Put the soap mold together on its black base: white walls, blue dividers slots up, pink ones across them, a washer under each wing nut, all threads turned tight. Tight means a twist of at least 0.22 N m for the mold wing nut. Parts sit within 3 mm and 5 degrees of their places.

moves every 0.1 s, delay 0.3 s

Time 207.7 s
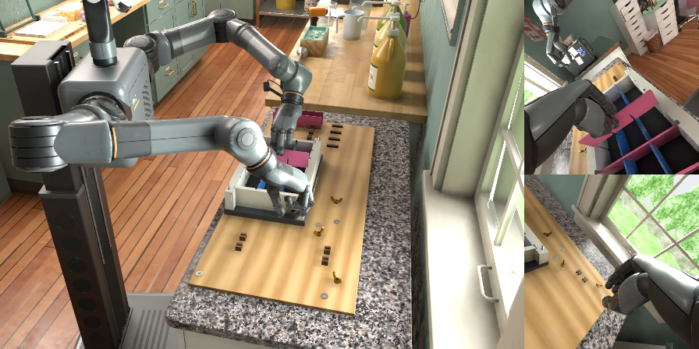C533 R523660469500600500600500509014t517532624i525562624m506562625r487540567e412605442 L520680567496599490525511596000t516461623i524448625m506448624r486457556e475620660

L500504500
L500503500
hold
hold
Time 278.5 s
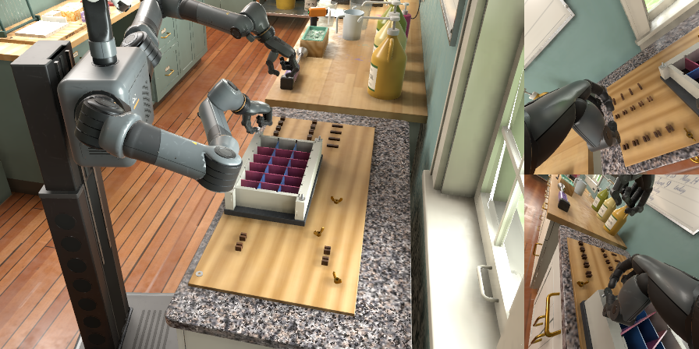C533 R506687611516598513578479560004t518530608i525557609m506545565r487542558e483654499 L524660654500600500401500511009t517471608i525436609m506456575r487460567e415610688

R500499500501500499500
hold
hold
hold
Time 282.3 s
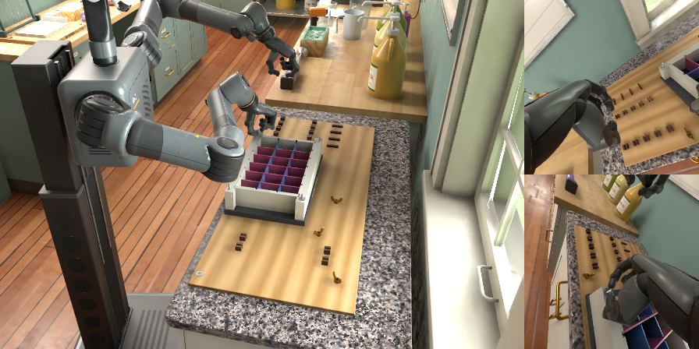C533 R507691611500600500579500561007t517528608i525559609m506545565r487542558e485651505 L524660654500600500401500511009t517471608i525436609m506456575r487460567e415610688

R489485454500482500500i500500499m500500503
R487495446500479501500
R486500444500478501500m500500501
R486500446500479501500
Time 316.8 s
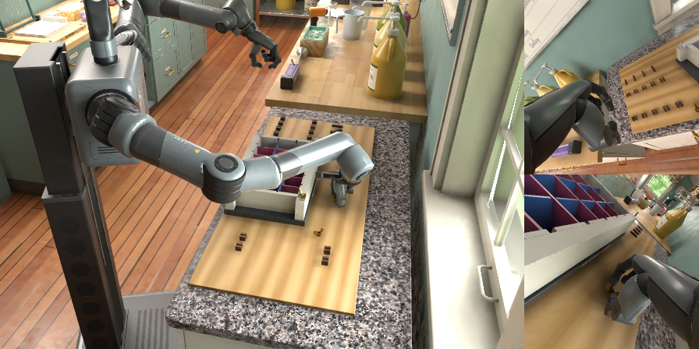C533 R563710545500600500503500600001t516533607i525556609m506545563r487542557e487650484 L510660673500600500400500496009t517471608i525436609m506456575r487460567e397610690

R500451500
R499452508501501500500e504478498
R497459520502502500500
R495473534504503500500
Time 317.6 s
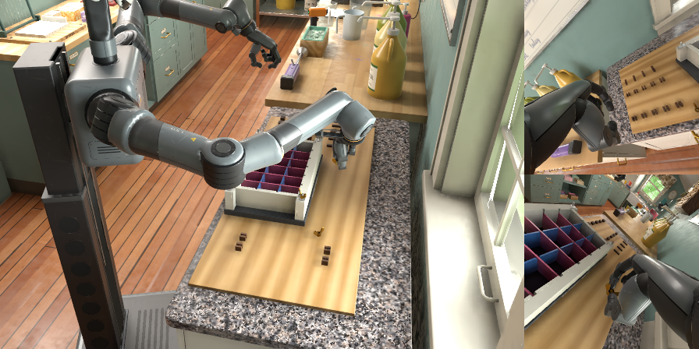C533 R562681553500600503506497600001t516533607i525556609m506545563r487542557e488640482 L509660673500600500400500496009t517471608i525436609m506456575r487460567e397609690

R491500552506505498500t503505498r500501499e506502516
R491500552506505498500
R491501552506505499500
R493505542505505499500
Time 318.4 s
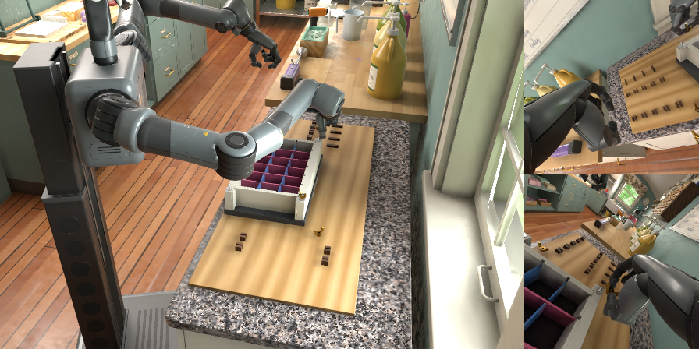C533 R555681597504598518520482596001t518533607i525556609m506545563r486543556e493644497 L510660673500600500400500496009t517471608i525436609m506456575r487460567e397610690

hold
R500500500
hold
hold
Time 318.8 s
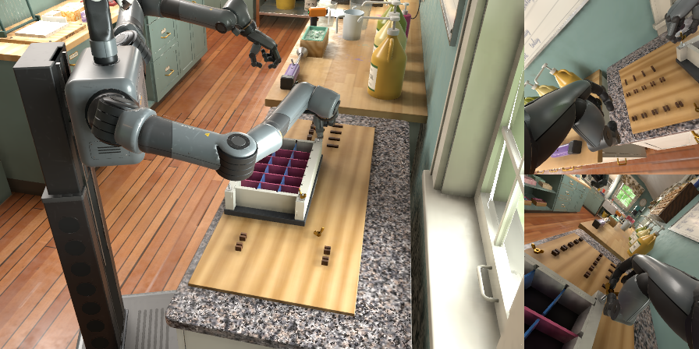C533 R554684601504598519521480596001t518533607i525556609m506545563r486543556e493646499 L510660673500600500400500496009t517471608i525436609m506456575r487460567e397610690

hold
hold
R500501500500501500500
R501503500
R501504500
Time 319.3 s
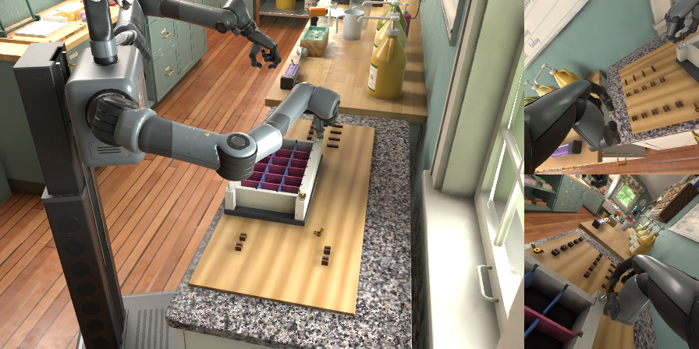C533 R554684601505598520521480596001t518533607i525556609m506545563r486543556e493646499 L510660673500600500400500496009t517471608i525436609m506456575r487460567e397610690

R501504500
R501504499
R501504499
R500504500
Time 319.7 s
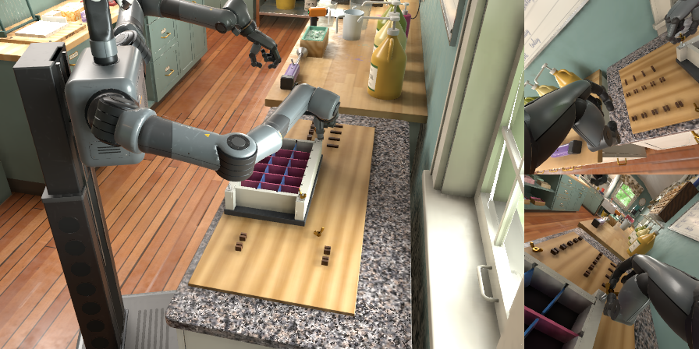C533 R555685601505598519522480596001t518533607i525556609m506545563r486543556e493646499 L510660673500600500400500496009t517471608i525436609m506456575r487460567e397610690

R500504500
R500502500
R500500501
R500500502
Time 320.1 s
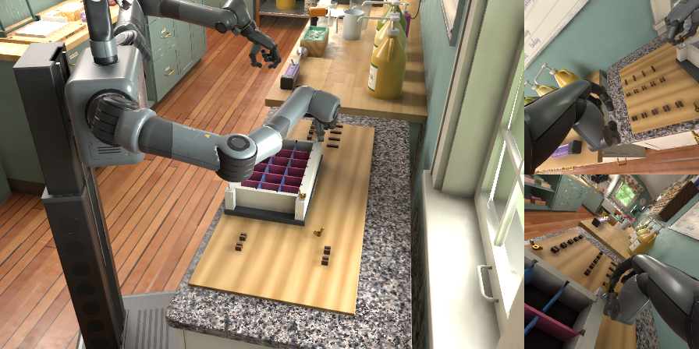C533 R555687601505598520522480596001t518533607i525556609m506545563r486543556e493647499 L510660673500600500400500496009t517471608i525436609m506456575r487460567e397610690

R500501502499500500500
R500502502494500501500
R500503501489500502500t500504498
R501503501487500503500
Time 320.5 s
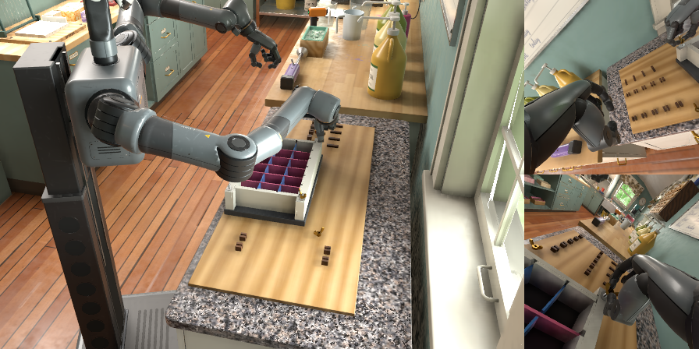C533 R555687601505598519522480596001t518533607i525556609m506545563r486543556e493647500 L510660673500600500400500496009t517471608i525436609m506456575r487460567e397610690

R500504501488500503500
R500504501493500502500
R500503500
hold
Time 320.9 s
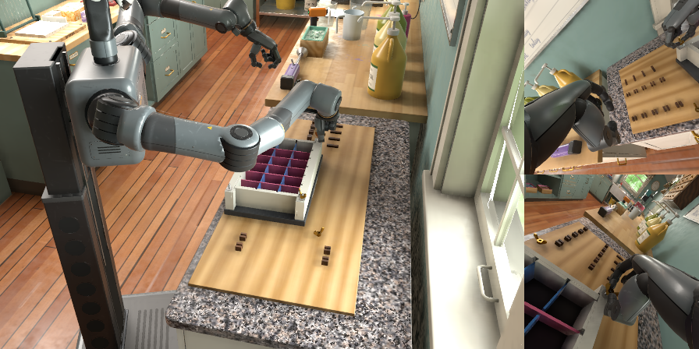C533 R555689601501600504522496597001t517532607i525556609m506545563r486543556e494644505 L510660673500600500400500496009t517471608i525436609m506456575r487460567e397610690

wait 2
Rt501503499i500498499
R500500500t500499500i500501500
hold
R500499500t500498500i500502500
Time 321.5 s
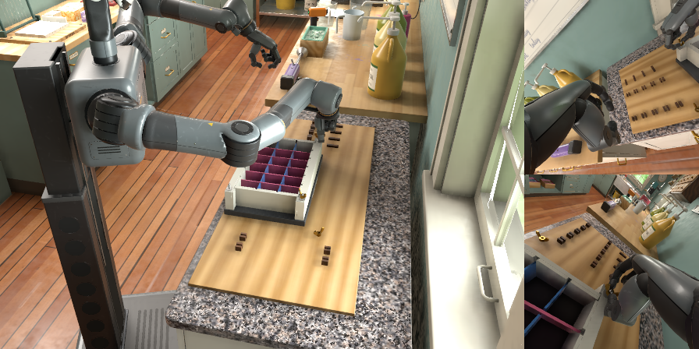C533 R555690601500600500522500597002t517532607i525556609m506545563r486543556e495643508 L509660673500600500400500496009t517471608i525436609m506456575r487460567e397610690

R500498500t500498500i500502500
R500496500t500496500i500504500
R500486500t501494500i501508500m500499505r500498504e502490500
R498476502500499500500t501497500m500500506r500499505
R487472508500494500500m500500506r500499505
R474476516500488500500i500502500m500500506r500499506
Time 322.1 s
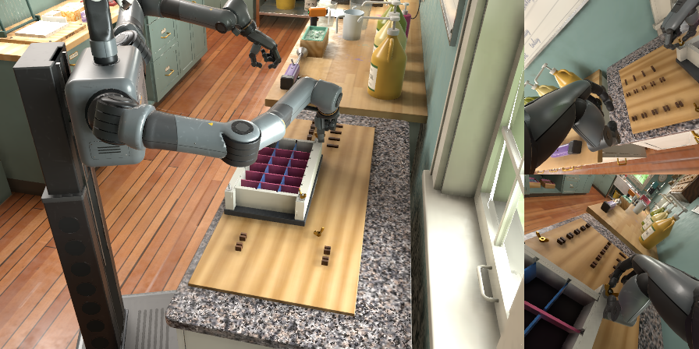C533 R555689601500600500522500597008t517528607i525560609m506545563r486543556e495642508 L510660673500600500400500496009t517471608i525436609m506456575r487460567e397610690

R464485522500484500500t500501500m500499505
R459495525500483500500t500501501m500499504r500499504
R458500525500482500500
R458500525500481500500e501499514
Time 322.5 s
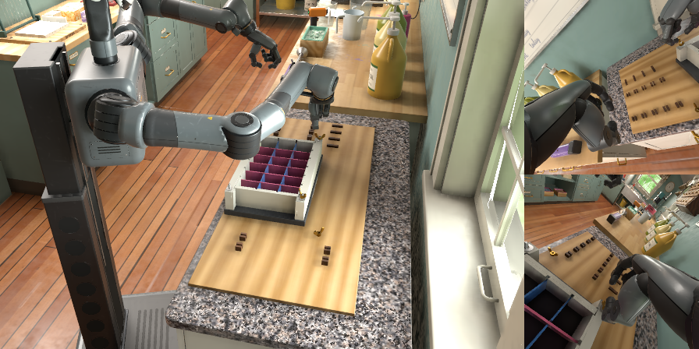C533 R548678606500600500511500599013t517526607i526566609m506544572r487541563e496638509 L510660673500600500400500496009t517471608i525436609m506456575r487460567e397610690

R458500525500481501500r500500501
R458500525500482501500
R458503526500482500500
R461508523500483500500
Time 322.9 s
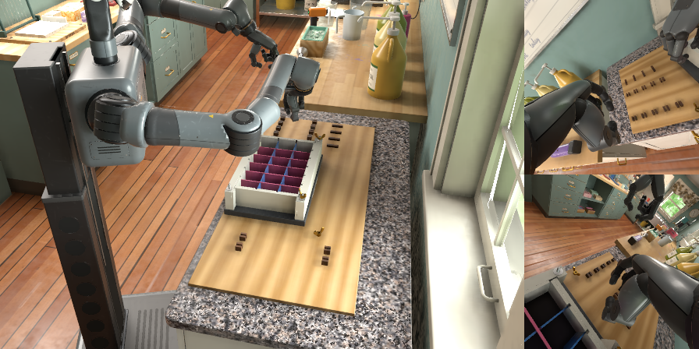C533 R530678616501600500483500599012t517526608i526566609m506543574r487540566e496638513 L510660673500600500400500496009t517471608i525436609m506456575r487460567e397610690

R473524516500488500500
R486539508500494500500
R495548502500497501500e496519505
R499547499
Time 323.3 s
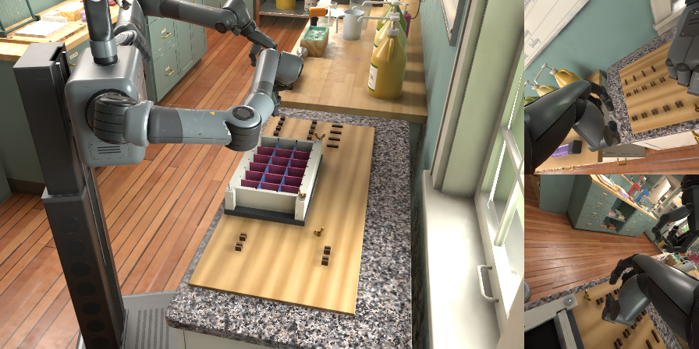C533 R512680626501600500459500591012t517526608i526566609m506543574r487540567e495640521 L509660673500600500400500496009t517471608i525436609m506456575r487460567e397610690

R500537499
R499525500
R499513500
hold
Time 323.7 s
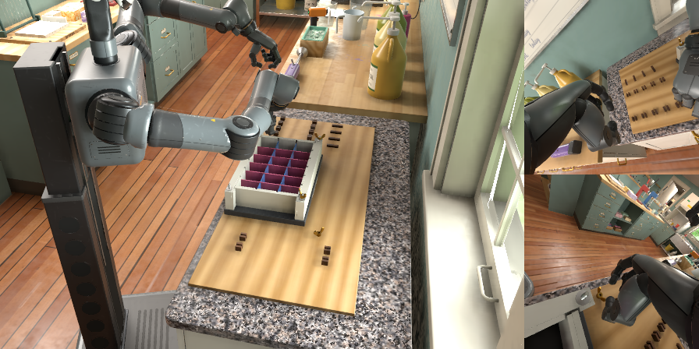C533 R510700627500600500455500589012t517526608i526566609m506543574r487540567e493647524 L510660673500600500400500496009t517471608i525436609m506456575r487460567e397610690

R501500500
hold
hold
hold
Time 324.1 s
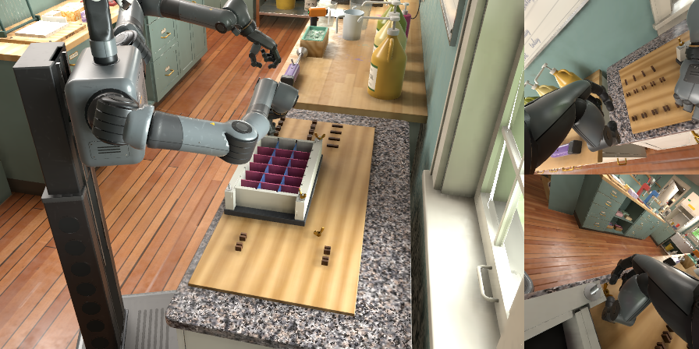C533 R510705628500600500455500589012t517526608i526566609m506543574r487540567e492651525 L510660673500600500400500496009t517471608i525436609m506456575r487460567e397610690

hold
R500500500500501500500
R499502501500502500500
R499503502500503500500
R499503502500503500500
R499503502500503500500
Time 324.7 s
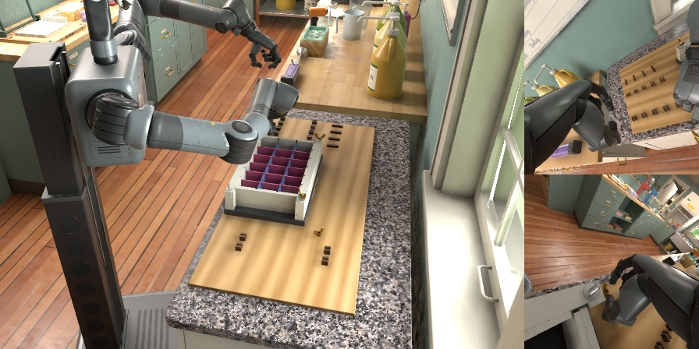C533 R510705628500600500456500590012t517526608i526566609m506543574r487540567e492651525 L510660673500600500400500496009t517471608i525436609m506456575r487460567e397610690

R499503502500503500500
R499503502500503500500
R499504501
R499505500
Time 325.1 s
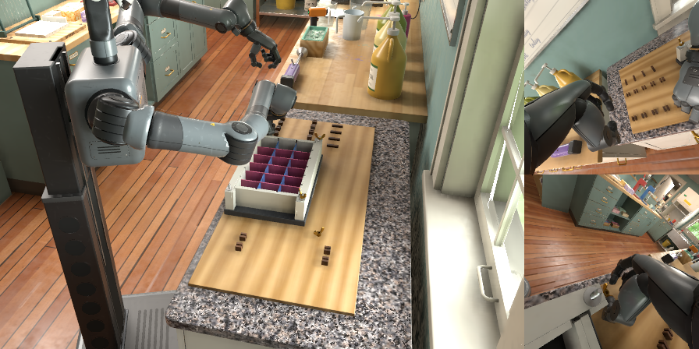C533 R510706629500600500460500592012t517526608i526566609m506543574r487540567e492652524 L510660673500600500400500496009t517471608i525436609m506456575r487460567e397610690

R500505500
R500505500
R500505500
R500505500
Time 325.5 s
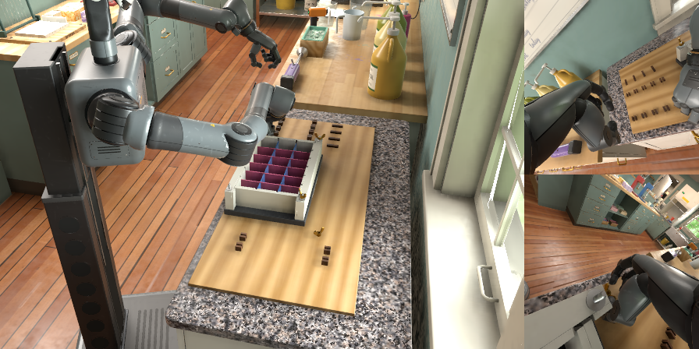C533 R509708629500600500462500593012t517526608i526566609m506543574r487540567e492652525 L510660673500600500400500496009t517471608i525436609m506456575r487460567e397610690

R500505500
R500505500
R500505500
R499504500
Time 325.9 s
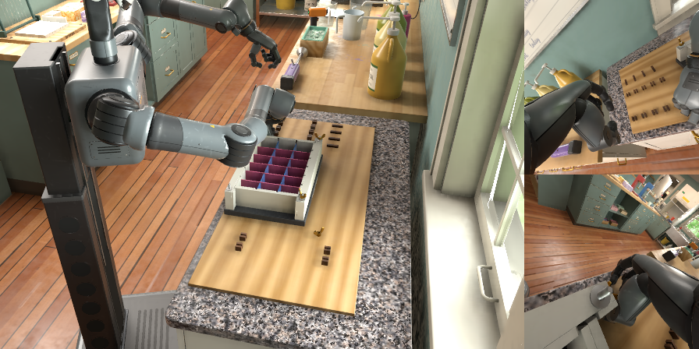C533 R510710629500600500462500593012t517526608i526566609m506543574r487540567e492653525 L510660673500600500400500496009t517471608i525436609m506456575r487460567e397610690

R500500500
hold
R500500500
hold
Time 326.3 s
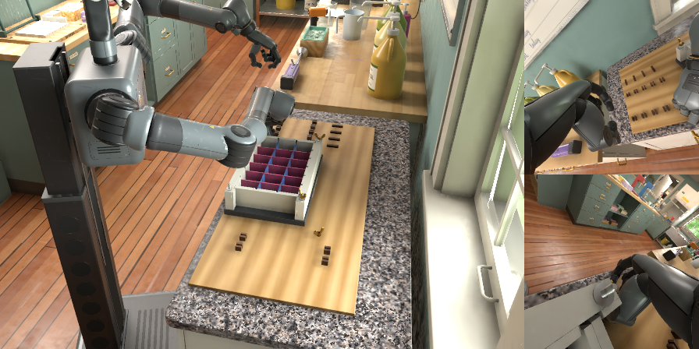C533 R510711629500600500462500593012t517526607i526566608m506543574r487540567e491654525 L509659673500600500400500496009t517471608i525436609m506456575r487460567e397610690

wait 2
Rt500503500i500497500
Rt500505500i500495500
hold
Ri500495500
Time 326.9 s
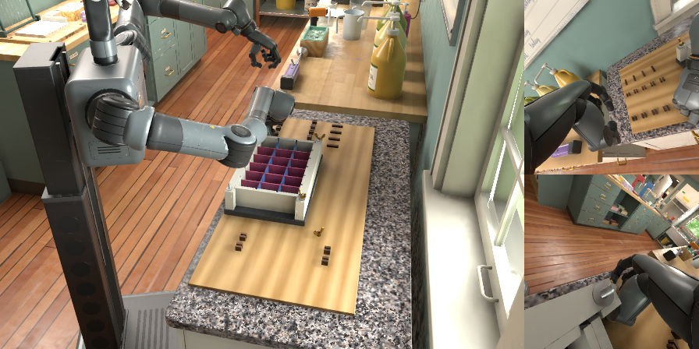C533 R510711629500600500462500593011t517527608i526566609m506543574r487540567e491654525 L510660673500600500400500496009t517471608i525436609m506456575r487460567e397610690

Ri500495500
R499501500t500501500i500495500
Rt500499500i500500501
Rt500500499i500499499r500500499
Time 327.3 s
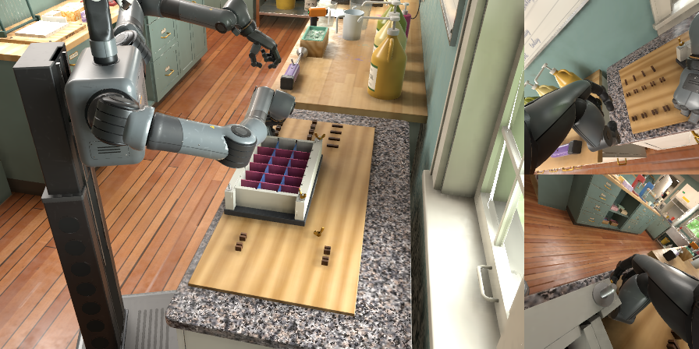C533 R510711629500600500462500593004t517531608i525560609m506543574r487540567e491654525 L510660673500600500400500496009t517471608i525436609m506456575r487460567e397610690

Rt501502498i500498498m500500497r500500497
Rt501504498i500496498
Rt501505498i500495498m500500497r500500497
Rt501505499m500500497r500500497
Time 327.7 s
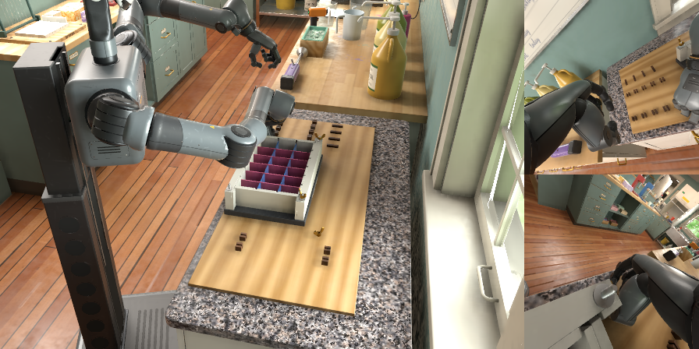C533 R509711629500600500462500593003t517531607i525558609m506543574r487540566e491654525 L510660673500600500400500496009t517471608i525436609m506456575r487460567e397610690

R500501499m500500497r500500497
Rm500500497r500500497
Rm500500497r500500497
Rm500500497
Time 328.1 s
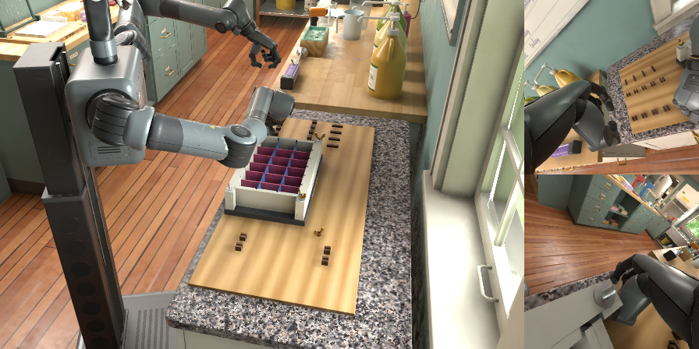C533 R509712629500600500462500593001t517532607i525557608m506544570r487540562e491654525 L509660673500600500400500496009t517471608i525436609m506456575r487460567e397610690

Rm500500497r500501497
hold
hold
R501497500m500501498r500501499
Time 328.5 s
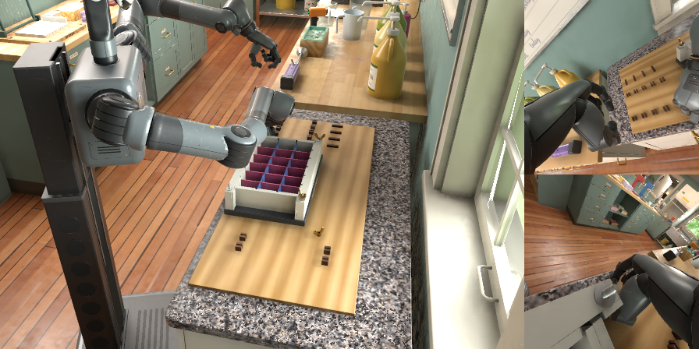C533 R509712629500600500462500593001t517532607i525557608m506544566r487541559e491654525 L509660673500600500400500496009t517471608i525436609m506456575r487460567e397610690

R501493500
R500491500
R499489500
R500480500
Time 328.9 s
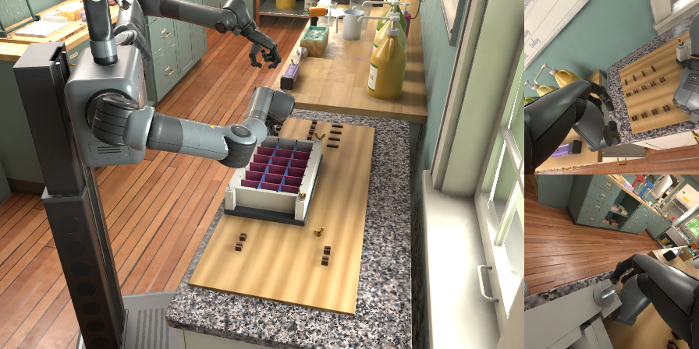C533 R510711629500600500462500593002t517532607i525557608m506544564r487542557e491654525 L510660673500600500400500496009t517471608i525436609m506456575r487460567e397610690

R501469500
R500460500
R500455498
R498454493502499501500e505481488
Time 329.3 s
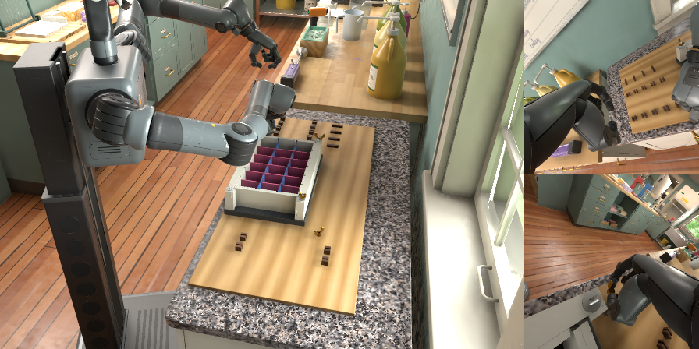C533 R510704629500600500462500593002t517532607i525557608m506545563r486542557e492652524 L510660673500600500400500496009t517471608i525436609m506456575r487460567e397610690

R497460484505497502500e504488478
R494475470509495504500e500504461
R491492459512494506500e495518451
R493505465510495505500e492520459
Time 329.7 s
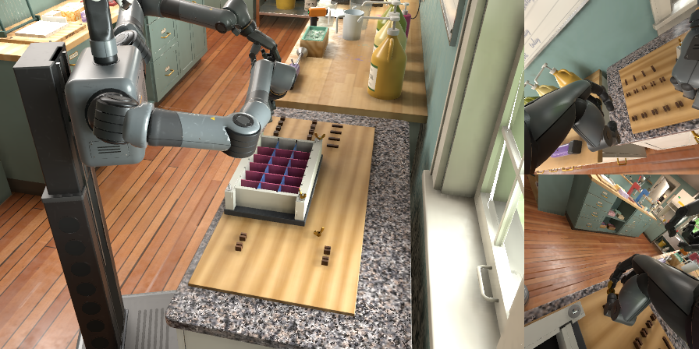C533 R509685627500600502461498592002t517532607i525557608m506545563r486542557e494645522 L510660673500600500400500496009t517471608i525436609m506456575r487460567e397610690

R495511478507497504500
R497509491
hold
R500501501
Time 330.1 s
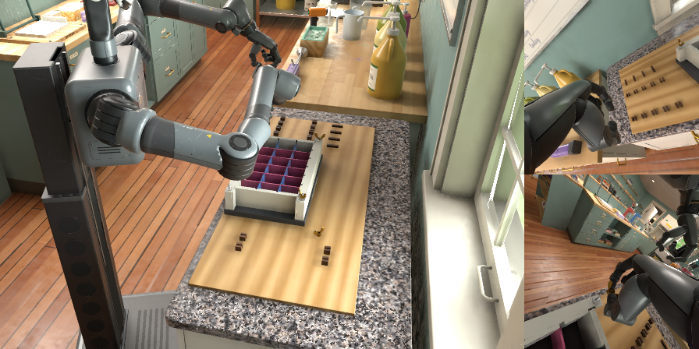C533 R506682613493598516455482588002t517532607i525557608m506545563r486542556e493649505 L510659672500600500400500496009t517471608i525436609m506456575r487460567e397610690

hold
hold
hold
hold
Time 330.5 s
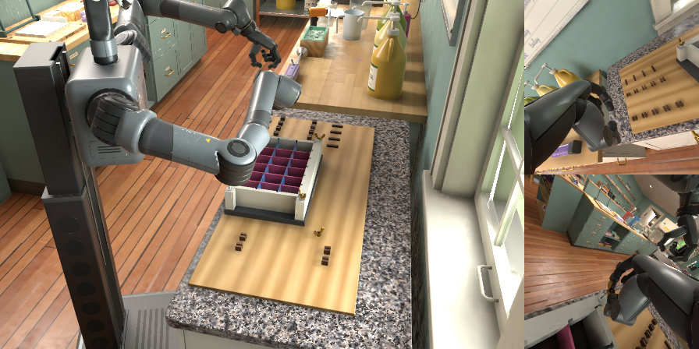C533 R505684613492598518455480587002t517532607i525557608m506545563r486542556e492651502 L510660673500600500400500496009t517471608i525436609m506456575r487460567e397610690

hold
R500501500
R500502499
R500504499
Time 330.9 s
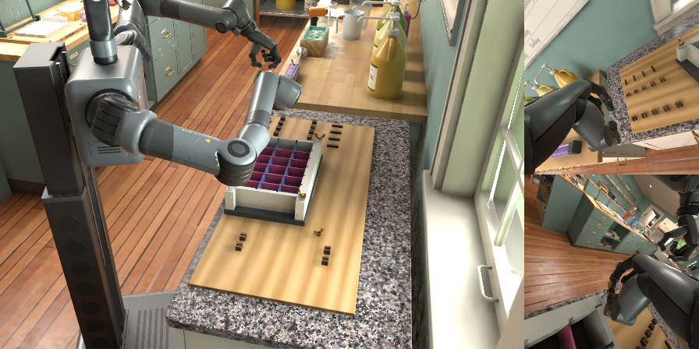C533 R506684612492598518455480587002t517532607i525557608m506545563r486542556e492651502 L510660673500600500400500496009t517471608i525436609m506456575r487460567e397610690

R500504499500499500500
R500504500
R500504500
R500504499
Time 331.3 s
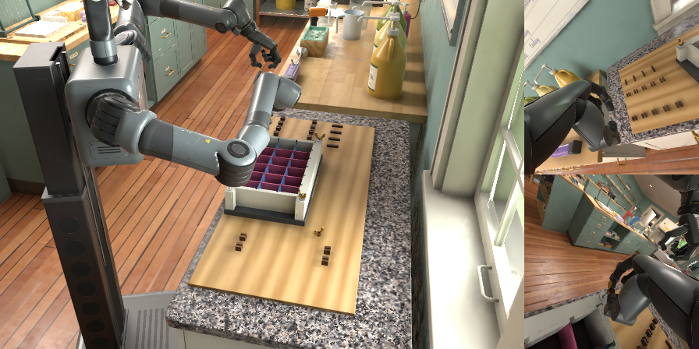C533 R506685612492598518455480587002t517532607i525557608m506545563r486542556e492652502 L510660673500600500400500496009t517471608i525436609m506456575r487460567e397610690

R500504499
R500503500
R499501501
R499500502
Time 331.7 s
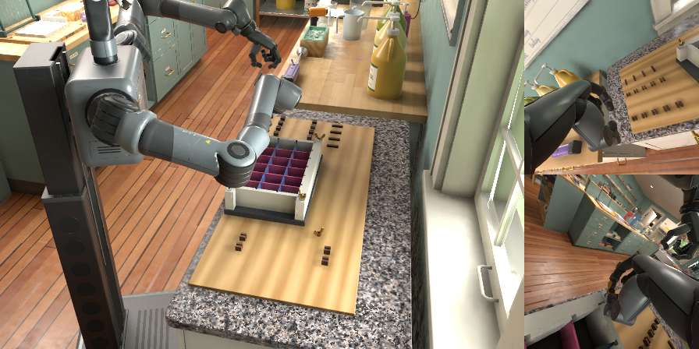C533 R506687612491598518454480587002t517532607i525557608m506545563r486542556e492653502 L510660673500600500400500496009t517471608i525436609m506456575r487460567e397610690

R499500502
R499501501498500499500
R499502500493500497500
R499503500489500495500
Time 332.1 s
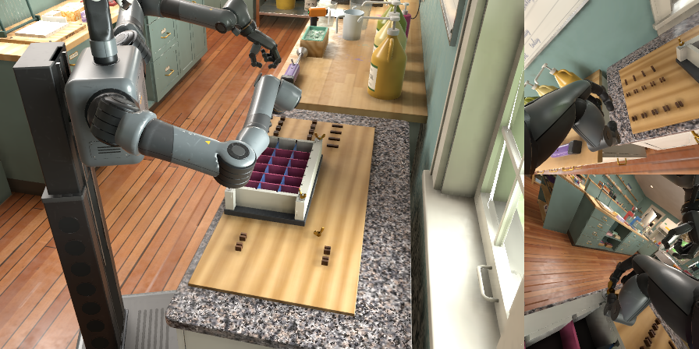C533 R505688613491598518454480587002t517532607i525557608m506545563r486542556e492653502 L510660673500600500400500496009t517471608i525436609m506456575r487460567e397610690

R500505501488500494500
R500505501491500495500
R500504500495500497500
R500502499
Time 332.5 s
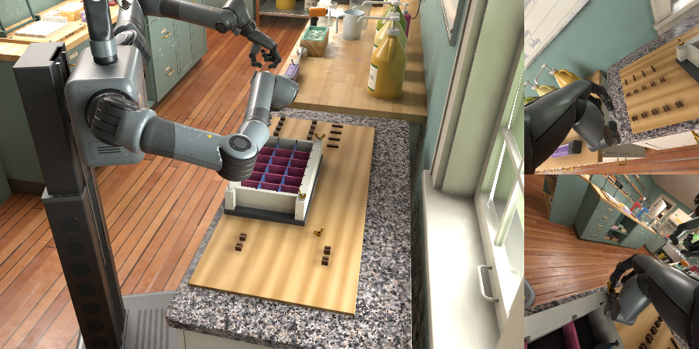C533 R505689613496600507454493588002t517533607i525557608m506545563r486542556e493650505 L509660673500600500400500496009t517471608i525436609m506456575r487460567e397609690

R500501499
hold
hold
R500500499t500502500i500497499
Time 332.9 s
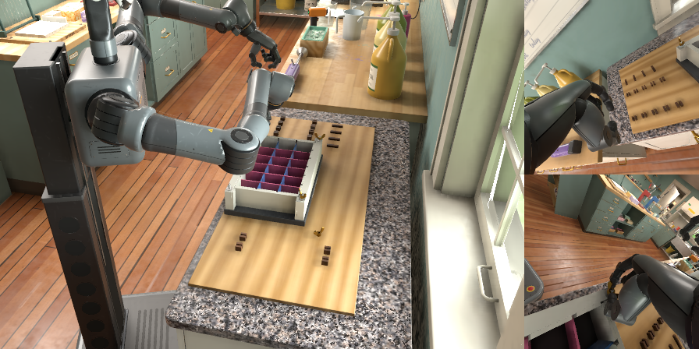C533 R505690613500600500454500589002t517532607i525557609m506545563r486542556e494647508 L509660673500600500400500496009t517471608i525436609m506456575r487460567e397610690

R500499499t500501500i500500501
Rt500499500i500501500
R500498499t500498500i500502500
Rt500497499i500502499
R500495500t500497500i500502500
R500479500i500503499
R500464500i500503500m500499502r500499502e504481501
R500472500i500503500m500500506r500499505
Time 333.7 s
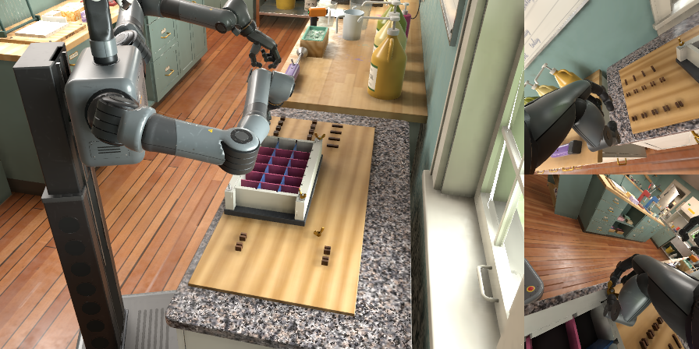C533 R505690612500600500454500589005t517530607i525560609m506545563r486542556e494647508 L510660673500600500400500496009t517471608i525436609m506456575r487460567e397610690

R500489500m500499509r500499505
Rr500499506
Rm500500505r500499505
Rm500500503r500499504 B499500500
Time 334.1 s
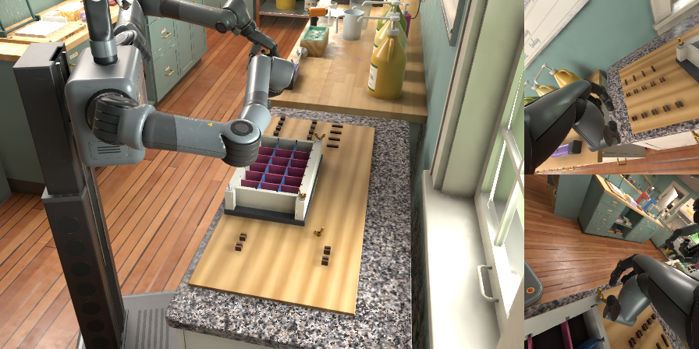C533 R505679612501600500454500589008t517529607i525564609m506544567r487541560e495642508 L509660673500600500400500496009t517471608i525436609m506456575r487460567e397610690

B491500500
Rm500500501r500500501 B476500500
B460500500
B451500500
